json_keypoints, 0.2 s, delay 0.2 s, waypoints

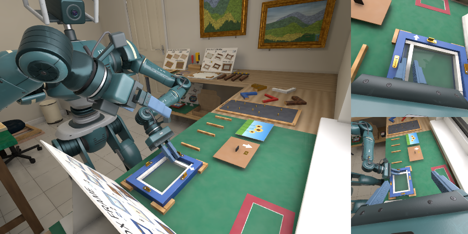R 548 -105 342, 3 74 -67, 100 2 7, 110. L 448 77 45, 70 -1 -71, 0 -100 1, 18. Base. Camera 857 -356 496, -60 68 -42, 77 63 -9
{"right": {"points": [543.9, -194.3, 422.5, 483.2, -106.4, 337.5, 612.8, -103.6, 347.2]}, "left": {"points": [363.4, 77.4, 130.8, 447.6, 57.9, 45.4, 447.5, 95.5, 45.0]}, "base": [0.0, 0.0, 0.000]}

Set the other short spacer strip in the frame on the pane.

{"right": {"points": [544.1, -195.1, 422.9, 483.4, -107.2, 337.9, 613.0, -104.4, 347.7]}, "left": {"points": [375.4, 54.8, 135.9, 459.5, 35.4, 50.4, 459.4, 73.0, 50.0]}, "base": [0.0, 0.1, 0.000]}
